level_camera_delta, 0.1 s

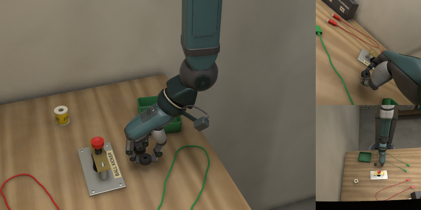R -33 668 677, 0 100 0, -99 0 -13, 12, tips 15 27 124, 15 64 125, 6 44 64. Base. Camera 1567, 0 61 79, 100 1 0

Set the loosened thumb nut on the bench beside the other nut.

R505520503500501500488t501507498i502492497m500500499 B500500500
